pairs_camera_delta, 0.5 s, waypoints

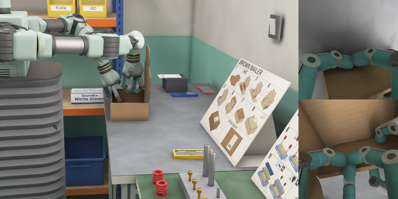R -74 -34 1874, -2 90 43, -75 -30 58, 0, tips 0 -9 133, 9 0 133, -3 4 128. L -135 4 1910, 39 87 31, 71 -49 50, 8, tips 0 14 132, 1 1 133, -18 -11 132. Base. Camera 1288, 2 -96 -27

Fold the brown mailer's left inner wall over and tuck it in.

R: position x=-13 y=-27 z=-62 rotation rx=-2.8 ry=-2.7 rz=-1.0 grip=+99 thumb thumb_x=+0 thumb_y=-45 thumb_z=+14 index index_x=+41 index_y=+27 index_z=+13 middle middle_x=-50 middle_y=+27 middle_z=+18 | L: position x=+1 y=-4 z=-1 rotation rx=+0.0 ry=-0.1 rz=+0.1 grip=+73 thumb thumb_x=+0 thumb_y=+34 thumb_z=+14 index index_x=+45 index_y=-27 index_z=+14 middle middle_x=-23 middle_y=-13 middle_z=+14 | base forward=+0 left=+0 turn_left=+0.0
